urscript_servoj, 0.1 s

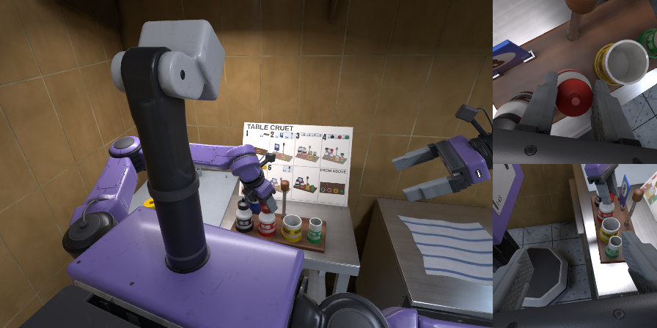R joints 126 86 86 97 112 124 -110, 378 -322 341, -7 84 -53, 98 15 11, 94. L joints 103 33 89 117 56 89 29, 464 6 122, 36 -22 -91, -52 -86 0, 37. Torso joints 682. Base. Camera -185 -207 648, 80 35 -48, 38 -92 -3
servoj([2.2042, 1.5048, 1.4976, 1.7010, 1.9558, 2.1728, -1.9170]) # right
rq_move(0) # right
servoj([1.7933, 0.5846, 1.5454, 2.0439, 0.9692, 1.5579, 0.5019]) # left
rq_move(155) # left
set_torso([0.682])
set_base([0.000, 0.000, 0.0000])

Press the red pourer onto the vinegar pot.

servoj([2.2038, 1.5038, 1.4972, 1.7000, 1.9560, 2.1725, -1.9172]) # right
servoj([1.7885, 0.5872, 1.5418, 2.0481, 0.9642, 1.5527, 0.5062]) # left
rq_move(182) # left
set_base([0.000, 0.000, 0.0001])
